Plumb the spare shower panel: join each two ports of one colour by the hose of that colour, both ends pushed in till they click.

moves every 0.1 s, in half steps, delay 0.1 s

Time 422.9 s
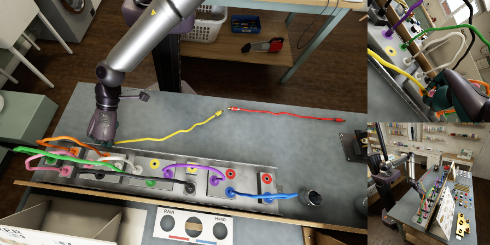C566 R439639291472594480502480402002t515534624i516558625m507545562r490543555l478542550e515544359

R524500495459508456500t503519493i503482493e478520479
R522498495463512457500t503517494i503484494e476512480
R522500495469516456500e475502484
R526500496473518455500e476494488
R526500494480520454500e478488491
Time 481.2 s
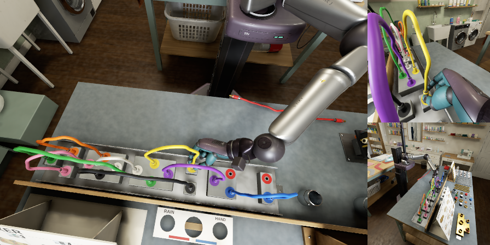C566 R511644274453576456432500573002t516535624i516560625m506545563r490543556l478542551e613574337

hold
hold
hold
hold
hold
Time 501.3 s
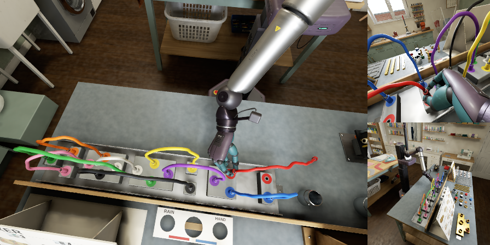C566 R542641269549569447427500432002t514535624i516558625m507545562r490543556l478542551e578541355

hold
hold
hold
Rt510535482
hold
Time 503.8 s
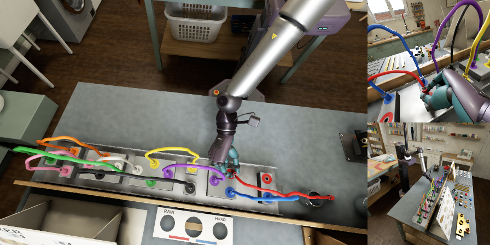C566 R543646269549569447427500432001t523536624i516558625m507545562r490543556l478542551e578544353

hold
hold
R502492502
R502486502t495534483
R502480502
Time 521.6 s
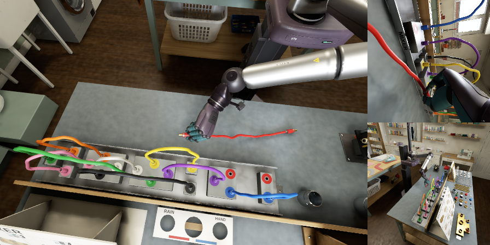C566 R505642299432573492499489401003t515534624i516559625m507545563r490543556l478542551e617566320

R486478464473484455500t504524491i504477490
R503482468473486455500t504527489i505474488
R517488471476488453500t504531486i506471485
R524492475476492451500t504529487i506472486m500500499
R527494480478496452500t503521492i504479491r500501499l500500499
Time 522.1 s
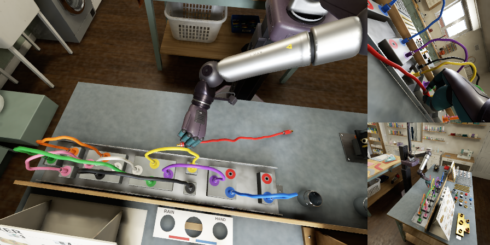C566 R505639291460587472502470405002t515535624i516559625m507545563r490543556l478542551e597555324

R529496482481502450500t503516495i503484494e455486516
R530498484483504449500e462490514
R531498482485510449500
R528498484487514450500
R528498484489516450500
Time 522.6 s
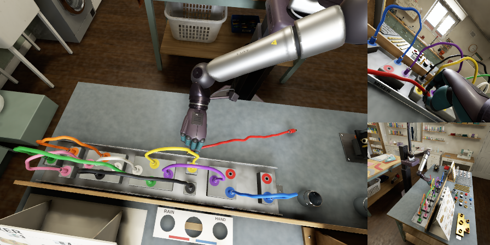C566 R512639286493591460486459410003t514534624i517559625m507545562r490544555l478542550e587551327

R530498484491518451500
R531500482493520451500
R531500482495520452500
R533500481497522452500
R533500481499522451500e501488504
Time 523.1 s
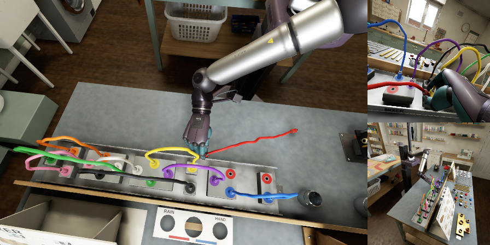C566 R520639282520586454459464416003t514534624i517559625m507545562r490544555l478542550e583547330

R535500481499522451500t505517494i502485494l501500501e505488503
R537500480501522451500
R540500478503524453500
R545500475504524454500
R554500469506520458500
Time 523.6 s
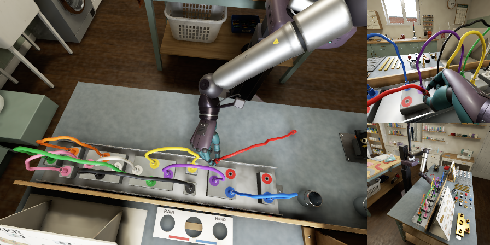C566 R528639277541575448435485425003t514534624i516559625m507545562r490544555l478542551e584544331

R563502465506516466500
R561508467505510479500
R551512475
R532510485
hold
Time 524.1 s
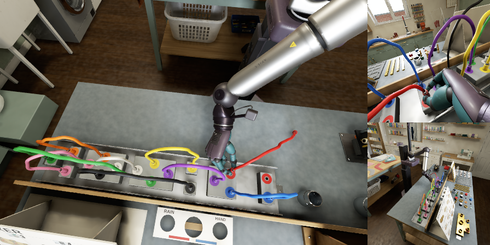C566 R541640270550568447427500432003t514534624i516559625m507545562r490544555l478542551e589541330

Rt506518494i502485495r500499500
hold
Rt506520493i502484494
Rt506523491i503480492
Rt507527488i505476489
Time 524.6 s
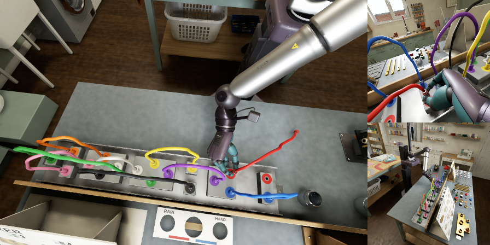C566 R542641269550568447427500432003t514534624i516559625m507545562r490543556l478542551e590541330

Rt507530486i505473487
R502498502t507533484i506470485
Rt507535482i507467482
hold
Rt508535482
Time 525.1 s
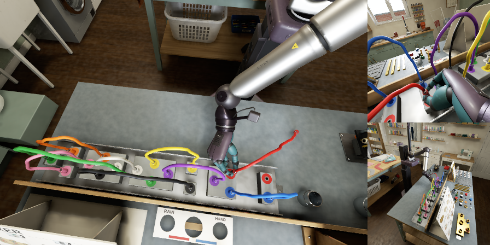C566 R542641269550568447427500431002t515535624i516559625m507545562r490543556l478542551e590541330

hold
hold
R504506501
R506514501e506516491
R506518501e504518491
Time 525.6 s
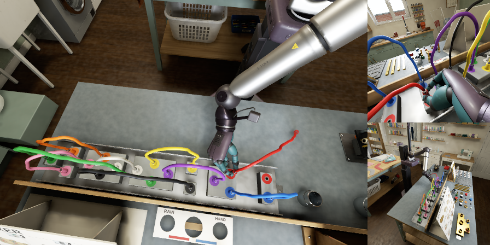C566 R542641269550568447427500432002t515535624i516559625m507545562r490543556l478542551e590541330

R504514501
R502510502
R500510502
R500508502
R500506502
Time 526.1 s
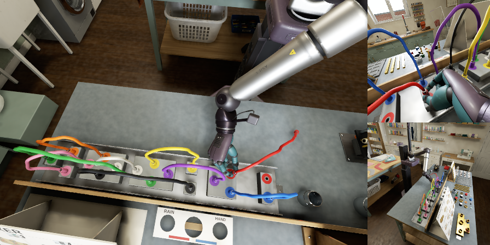C566 R543644269550568447427500431002t515535624i516559625m507545562r490543556l478542551e590544329

R502504502
hold
hold
R499506504
R497508505t506536481i507466481
R499512506
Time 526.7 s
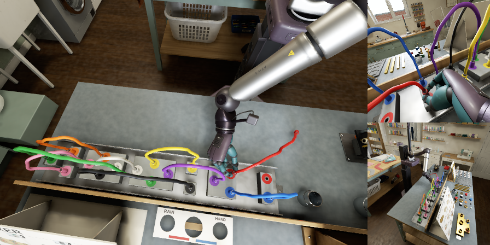C566 R542645269550568447427500431002t516535624i516559625m507545562r490543556l478542551e590545329

R501518506
R503522507
R505524507
R505524507
R506526508
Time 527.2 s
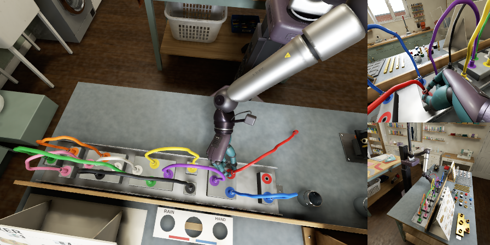C566 R542647270550567446427499432001t518535624i516559625m507545562r490543556l478542551e589546328

R506530508
R507532506t501535482i507465480
hold
R509528504504500499500
hold
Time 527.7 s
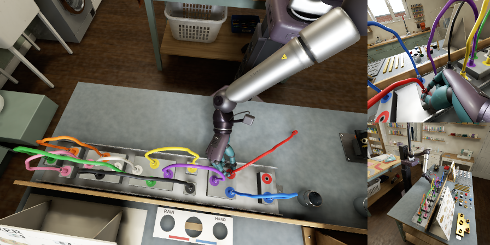C566 R542649270550567445427499432001t521536624i516559625m507545562r490543556l478542551e588548328

hold
hold
hold
R507518506
R505510503
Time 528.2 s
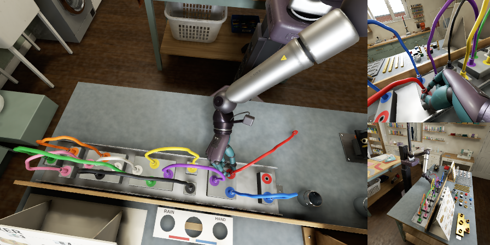C566 R542649270550567445427499432001t521536624i516558625m507545562r490543556l478542551e588548328

R502500502t499527488i505473487
R502496502t499510497i501490497
R500492502t500499500i500501500
Rt501497500i500503500
R499494506t501496500i500505500
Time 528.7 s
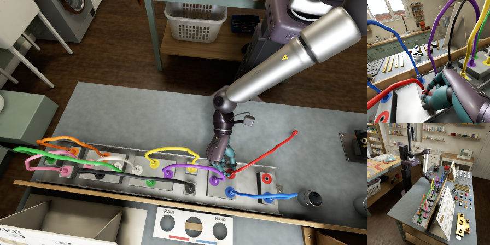C566 R542648270550568446427500432003t520534624i516559625m507545562r490543556l478542551e588547328

R487488522t498491500i500509500m500499505r500498504l501498502
R476482544500504500500t496492500m500499504r500499504l500499503
R481470574505516503500t495495500i499504500m499499508r500498507l501498506e512462511
R501462595508532508500m499499507l500499505e547438511
R529456597514548511500m500500506r500500504l500499502e590418510
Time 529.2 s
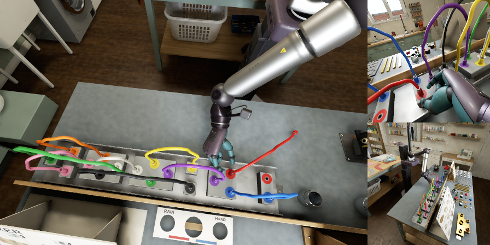C566 R538645276548569446425500434016t517525624i515569625m507544567r490541560l478540554e587544330

R548458593518558512500i500499500m500499503r500500502l500500502e620414515
R561464584522562509500m500500502r500500502e643422521
R567470575525564508500m500500502r500499502l501500503
R569474567525566506500t500510498i501491498m500501500r500500501l501500501
R571476559526566504500t499503500i500497500m500501501r500500501l500500501
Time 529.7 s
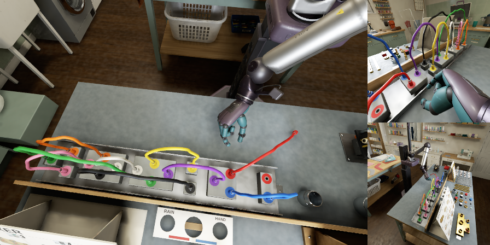C566 R546637295519579441405500469016t516525624i515569625m506543573r490540565l479539559e612527334

R572480553524566501500t501513497i502487497m500500499r500500499l500500499
R574482546525566500500t500497501i500502501m500500501r500500501l500500501
R575484538524566495500i499503501
R579486531524566493500t499494502l500500501
R581488525523566491500e616542547
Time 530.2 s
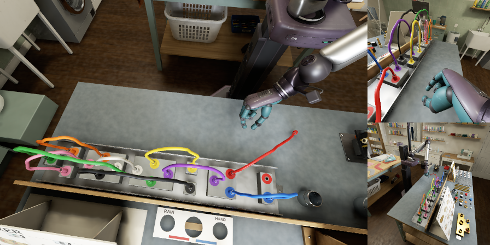C566 R560633307492589455402500518008t516530624i516563625m506543574r490540566l479539560e649525344

R579490520523566491500e584538536
R578490518521566488500e550526522
R578492516522566486500
R581494514520566484500
R584496511519566482500
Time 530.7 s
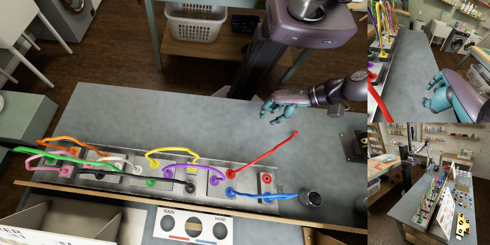C566 R576632312482596476422501562011t515528625i515565626m506543574r490540566l479539560e667531351

R586500510515566479500
R587506506514566476500
R591514498512566476500
R592524490510564476500
R592536482507562477500
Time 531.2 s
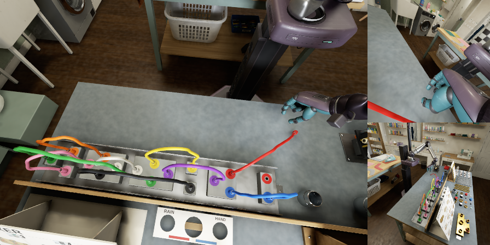C566 R595632315490599495461501592011t515528625i515565626m506543574r490540566l479539560e664533348

R585546478505554479500
R564552480504538484500
R542550487
R522536495
R508518500498502498500
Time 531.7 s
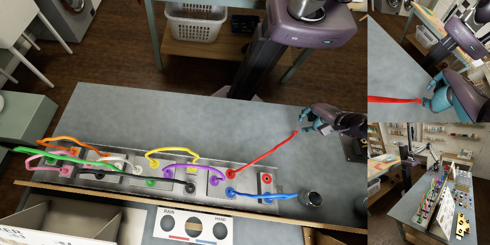C566 R612642311501600501495500600011t515528625i515565626m506543574r490540566l479539560e659540340

hold
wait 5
R498500502
hold
hold
R496504499500492498500
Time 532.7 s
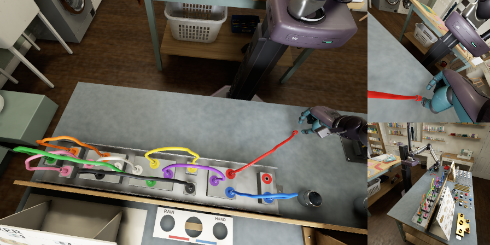C566 R613644310502600500496500600011t515528625i515565626m506543574r490540566l479539560e659541340

R496510499501482494500
R497516497502470492500
R497518495502462490500
R497520495503456488500
R495520495503454488500
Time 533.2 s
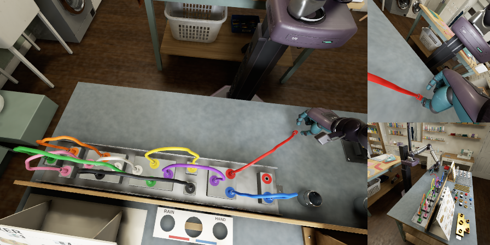C566 R613647310506600502481499598011t515528625i515565626m506543574r490540566l479539560e659542339

R495522497503456488500
R497524497502460490500
R498530500501472494500e509524496
R498534500501484496500
R498526502
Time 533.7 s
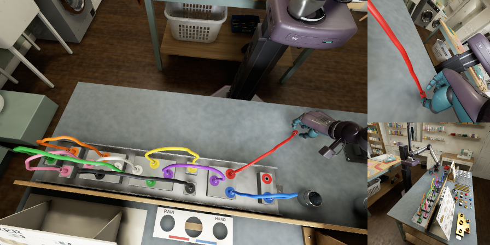C566 R613652309513599507452500588011t515528625i515565626m506543574r490540566l479539560e660544339

hold
hold
hold
Rt500507500i501494500
hold
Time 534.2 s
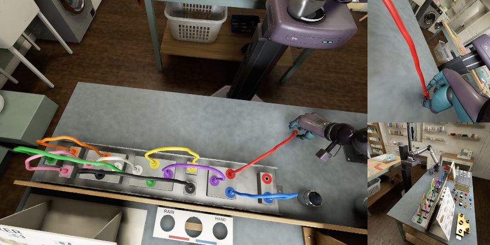C566 R613655309513599507449500586011t515528625i515565626m506543574r490540566l479539560e660547338

Ri501494500
Rt500504500i500496500
Rt501512496i502488496m500500499r500500498l500500499
Rt502523491i504477490m500500497r500500497l501500497
Rt504531485i506470484
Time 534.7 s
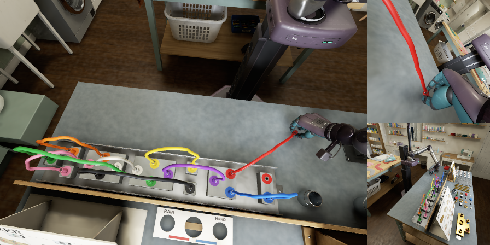C566 R613655309513599507450500586003t515534625i516560626m506544574r490540566l478539560e660547338

Ri504471485m500500497r500500497
Rt505530486i502470485m500500497r500500497l501500497
Rm500500497
Ri505471486m500500497r500500497
Rm500500497r500500497l500500498
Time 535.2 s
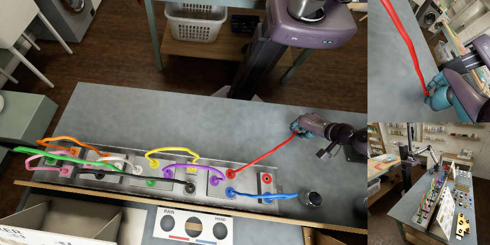C566 R613655309513599507450500586001t514535624i516559625m507544569r491540561l480539555e660547338

hold
Rt506530486i505470485m500500497r499501497l500500498
hold
Rt507530486m500500497l500501498
hold
Rm500501498r500501499l500501499
